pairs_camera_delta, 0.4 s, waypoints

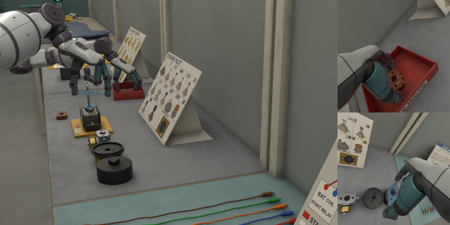R -247 -70 1425, 3 95 32, 97 5 -23, 63, tips 21 1 153, 21 113 155, 9 56 78. L -215 -119 2290, 3 95 32, -98 -4 20, 72, tips 22 -11 154, 34 -103 155, 9 -104 154. Base. Camera 628, -3 -95 -31

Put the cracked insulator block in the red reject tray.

R: position x=+0 y=+0 z=+0 grip=-15 thumb thumb_x=+0 thumb_y=+8 thumb_z=+1 index index_x=+0 index_y=-9 index_z=+1 middle middle_x=+0 middle_y=+0 middle_z=+0 | L: position x=-4 y=-37 z=-17 rotation rx=+0.0 ry=+1.0 rz=+0.3 grip=+17 thumb thumb_x=+0 thumb_y=+6 thumb_z=+0 index index_x=+0 index_y=-8 index_z=+0 middle middle_x=+0 middle_y=-12 middle_z=+0 | base forward=+0 left=+0 turn_left=+0.0
